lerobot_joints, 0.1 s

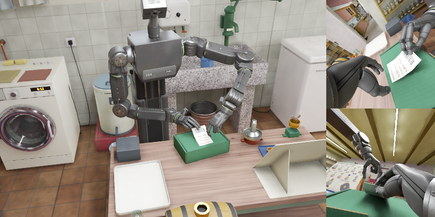R joints -2 8 -60 98 -100 -43 126, 403 111 115, 74 53 -41, 58 -20 79, 0, tips 13 34 104, 19 43 104, 5 45 106, -9 36 47, -18 35 43. L joints 78 51 -96 95 108 -47 -47, 502 155 139, 0 0 -100, -18 98 1, 40, tips 13 -13 105, 20 -66 105, 5 -66 105, -9 -34 55, -18 -33 50. Torso joints 782. Base. Camera 1541 -433 1004, -81 26 -52, 32 95 -4
{"right_j1.pos": -2.0, "right_j2.pos": 7.6, "right_j3.pos": -59.9, "right_j4.pos": 97.8, "right_j5.pos": -100.3, "right_j6.pos": -42.8, "right_j7.pos": 126.4, "right_grip.pos": 0, "right_thumb_x.pos": 12.6, "right_thumb_y.pos": 34.0, "right_thumb_z.pos": 103.8, "right_index_x.pos": 19.4, "right_index_y.pos": 43.1, "right_index_z.pos": 104.5, "right_middle_x.pos": 5.1, "right_middle_y.pos": 44.7, "right_middle_z.pos": 105.9, "right_ring_x.pos": -8.7, "right_ring_y.pos": 36.3, "right_ring_z.pos": 47.3, "right_little_x.pos": -18.3, "right_little_y.pos": 34.9, "right_little_z.pos": 42.7, "left_j1.pos": 77.7, "left_j2.pos": 51.3, "left_j3.pos": -95.6, "left_j4.pos": 95.5, "left_j5.pos": 107.5, "left_j6.pos": -47.2, "left_j7.pos": -47.2, "left_grip.pos": 50, "left_thumb_x.pos": 12.8, "left_thumb_y.pos": -13.3, "left_thumb_z.pos": 104.5, "left_index_x.pos": 19.8, "left_index_y.pos": -66.1, "left_index_z.pos": 105.2, "left_middle_x.pos": 5.3, "left_middle_y.pos": -66.1, "left_middle_z.pos": 105.2, "left_ring_x.pos": -8.8, "left_ring_y.pos": -33.6, "left_ring_z.pos": 55.5, "left_little_x.pos": -17.8, "left_little_y.pos": -32.8, "left_little_z.pos": 50.2, "t1.pos": 782.1, "forward.pos": 0.0, "left.pos": 0.0, "turn_left.pos": 0.0}

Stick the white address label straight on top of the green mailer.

{"right_j1.pos": -3.1, "right_j2.pos": 7.5, "right_j3.pos": -59.8, "right_j4.pos": 97.3, "right_j5.pos": -99.2, "right_j6.pos": -42.7, "right_j7.pos": 126.0, "right_grip.pos": 0, "right_thumb_x.pos": 11.9, "right_thumb_y.pos": 38.2, "right_thumb_z.pos": 102.6, "right_index_x.pos": 19.1, "right_index_y.pos": 40.5, "right_index_z.pos": 103.5, "right_middle_x.pos": 5.0, "right_middle_y.pos": 42.6, "right_middle_z.pos": 104.9, "right_ring_x.pos": -8.8, "right_ring_y.pos": 35.7, "right_ring_z.pos": 48.2, "right_little_x.pos": -18.3, "right_little_y.pos": 34.9, "right_little_z.pos": 43.7, "left_j1.pos": 77.2, "left_j2.pos": 50.3, "left_j3.pos": -97.2, "left_j4.pos": 95.6, "left_j5.pos": 106.0, "left_j6.pos": -44.6, "left_j7.pos": -45.1, "left_grip.pos": 50, "left_thumb_x.pos": 12.8, "left_thumb_y.pos": -13.2, "left_thumb_z.pos": 104.5, "left_index_x.pos": 19.8, "left_index_y.pos": -65.9, "left_index_z.pos": 105.2, "left_middle_x.pos": 5.3, "left_middle_y.pos": -65.3, "left_middle_z.pos": 105.0, "left_ring_x.pos": -8.9, "left_ring_y.pos": -33.7, "left_ring_z.pos": 55.6, "left_little_x.pos": -18.3, "left_little_y.pos": -32.8, "left_little_z.pos": 50.2, "t1.pos": 782.1, "forward.pos": -0.2, "left.pos": -0.1, "turn_left.pos": 0.0}
